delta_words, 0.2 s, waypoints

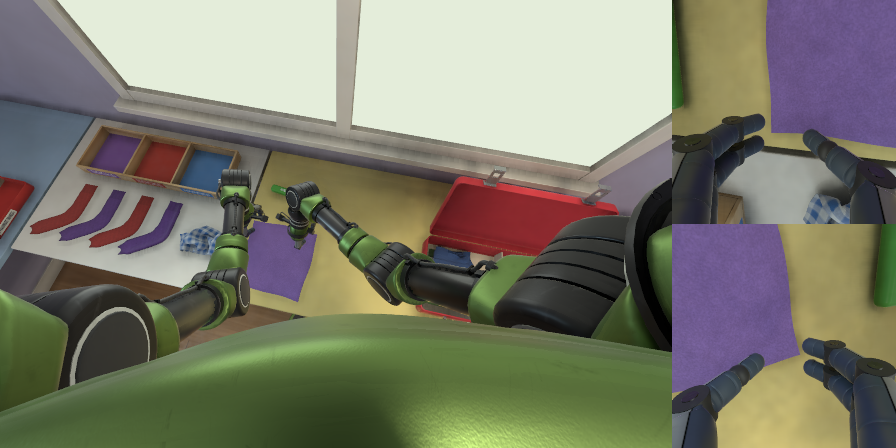R -104 938 324, 6 99 14, 37 -16 92, 36, tips 0 -27 145, 12 26 146, -12 26 147. L -291 937 367, 5 99 15, -27 16 -95, 35, tips 0 27 145, 12 -26 147, -12 -26 147. Base. Head -6 69. Camera 1001, 0 93 36, 100 0 0

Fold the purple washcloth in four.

R right 1 down 14 away 3 tipnear 3 ccw 1 tipleft 1t500500500i500500500m500500500 L right 2 down 14 away 3 tipnear 4 ccw 1 tipleft 1 open 1t500500500i500500500m500500500 B500500500 E501500
